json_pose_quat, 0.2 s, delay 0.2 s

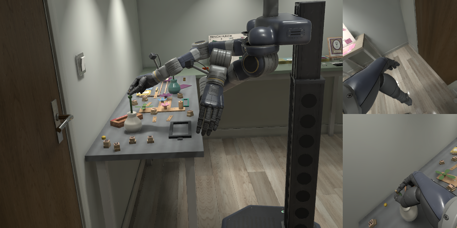R 656 -18 191, 59 56 -58, 69 -73 -1, 0, tips 17 36 124, 17 55 125, 6 45 65, -10 41 58, -22 40 52. L 283 385 188, 29 -2 -96, 9 -99 4, 96, tips 15 12 123, 21 -106 124, 4 -106 125, -13 -107 122, -28 -104 102. Base. Camera 151 1458 589, 20 -93 -32, -98 -19 -6
{"right": {"position": [0.656, -0.018, 0.191], "rotation": [0.173, -0.828, -0.326, -0.423], "gripper": 0.000, "thumb": [0.017, 0.036, 0.124], "index": [0.017, 0.055, 0.125], "middle": [0.006, 0.045, 0.065], "ring": [-0.010, 0.041, 0.058], "little": [-0.022, 0.040, 0.052]}, "left": {"position": [0.283, 0.385, 0.188], "rotation": [0.015, 0.988, 0.049, 0.148], "gripper": 0.096, "thumb": [0.015, 0.012, 0.123], "index": [0.021, -0.106, 0.124], "middle": [0.004, -0.106, 0.125], "ring": [-0.013, -0.107, 0.122], "little": [-0.028, -0.104, 0.102]}, "base": [0.000, 0.000, 0.000]}

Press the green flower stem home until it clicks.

{"right": {"position": [0.656, -0.018, 0.207], "rotation": [0.173, -0.827, -0.326, -0.423], "gripper": 0.015, "thumb": [0.016, 0.025, 0.125], "index": [0.015, 0.070, 0.124], "middle": [0.006, 0.043, 0.069], "ring": [-0.010, 0.041, 0.062], "little": [-0.021, 0.039, 0.055]}}
